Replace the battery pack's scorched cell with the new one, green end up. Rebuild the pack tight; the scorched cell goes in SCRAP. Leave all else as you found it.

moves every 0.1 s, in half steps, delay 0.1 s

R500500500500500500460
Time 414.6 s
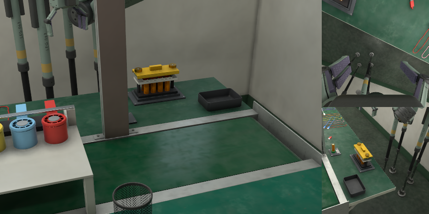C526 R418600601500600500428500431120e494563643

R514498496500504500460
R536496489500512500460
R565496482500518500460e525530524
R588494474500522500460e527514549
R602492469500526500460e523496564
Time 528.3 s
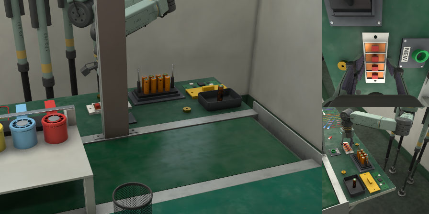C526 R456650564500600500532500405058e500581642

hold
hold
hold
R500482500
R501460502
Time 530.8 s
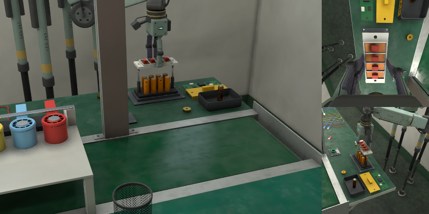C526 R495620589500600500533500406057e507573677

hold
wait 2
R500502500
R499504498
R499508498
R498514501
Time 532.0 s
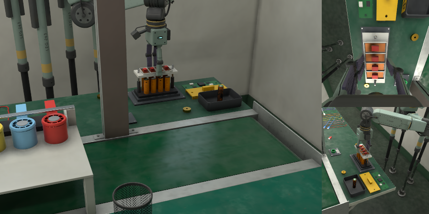C526 R495630589500600500533500406057e508579678

R500520500
R500508500
R500502500
hold
hold
R500502500500500500510
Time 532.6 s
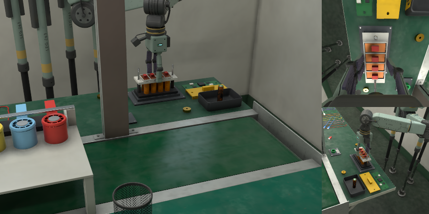C526 R495634588500600500533500406057e508580678

hold
hold
hold
hold
hold
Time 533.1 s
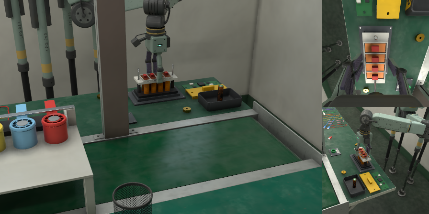C526 R495634588500600500533500406067e509580678

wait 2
R503480501500500500471
R508458505
R524438515
R545430525
R565440537
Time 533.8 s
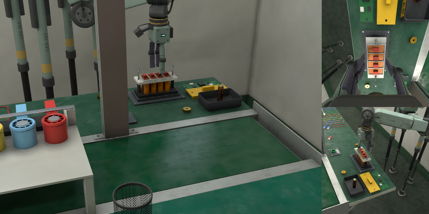C526 R500622591500600500533500406048e507575681

R578458542
R586476547
R587488549
R587504548
R583522546
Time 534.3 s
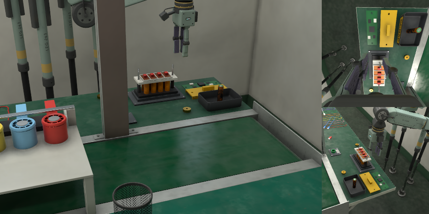C526 R521616603500600499533500406038e507574689

R573546538
R562566533
R542584525
R526588514
R513580506
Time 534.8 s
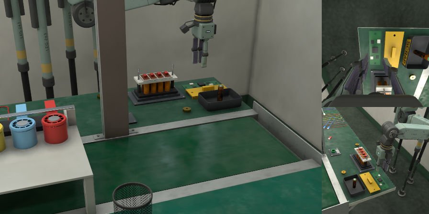C526 R538634612500600500533500406038e508586697

R504564502
R500542500
R500520500
R500510500
hold
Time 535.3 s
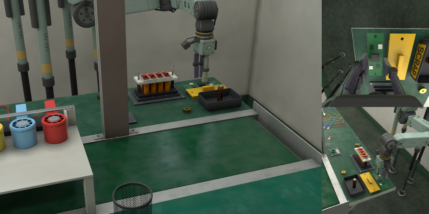C526 R538645612500600500533500406038e509591698

hold
hold
R500510500
R500520500
R500522500
R498518501
